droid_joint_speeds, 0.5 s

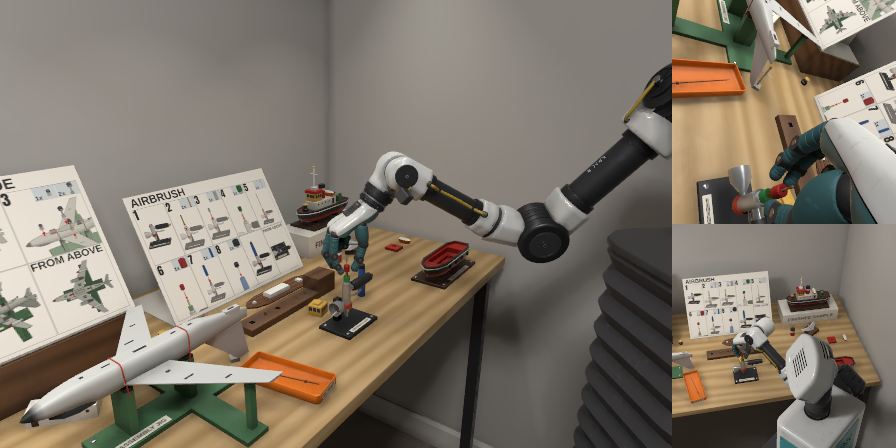R joints 28 16 91 22 -82 -10, 570 -311 141, 0 -1 -100, 98 19 -1, 17, tips 15 31 125, 23 63 125, 6 63 125, -10 41 65, -22 39 60. Torso joints 399. Base. Camera 641 625 538, -5 -95 -31, -100 5 0

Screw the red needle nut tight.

[0.60, 0.11, -0.94, 0.83, -0.60, -1.89, 0.82, 0.000, 0.000, 0.000, 0.000, 0.000, 0.000, 0.000, 0.000, 0.000, 0.000, 0.000, 0.000, 0.000, 0.000, 0.000, 0.000, 0.000, 0.000, 0.000]
